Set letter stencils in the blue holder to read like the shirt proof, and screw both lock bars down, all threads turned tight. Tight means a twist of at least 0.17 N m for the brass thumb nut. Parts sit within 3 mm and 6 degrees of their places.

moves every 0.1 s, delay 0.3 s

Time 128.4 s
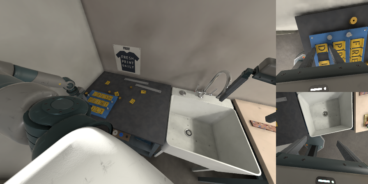C548 R597575293500600500577500436128e644513222 L383670361500600500532499595058e358538311 E539548

L520494547499501500500
L524498557
L526499562500502500500
L527499564
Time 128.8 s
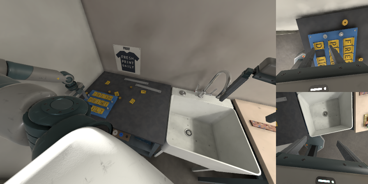C548 R598574293500600500577500436128e644513222 L385661366500600501532499595061e357536310 E539548

L528498564
L528498565501501501500
L528498565501502501500
L527499566
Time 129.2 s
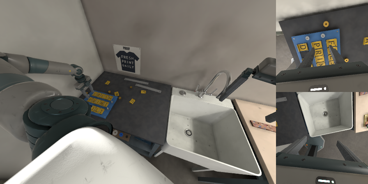C548 R597574293500600500577500436128e644513222 L393661386501600499533500594061e363544323 E539548

L527499566
L527499565501501500500
L527499563e553524547
L524504557501502500500
